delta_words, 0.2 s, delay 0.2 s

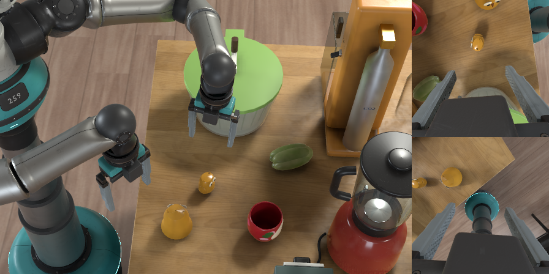R -151 1135 668, 0 100 0, -74 0 -67, 80. L 17 1231 871, -5 100 -1, -96 -5 28, 80. Camera 1418, 0 82 58, 100 0 0

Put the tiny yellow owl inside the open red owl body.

R right 0 L left 8 up 10 near 24 cw 8 tipright 4
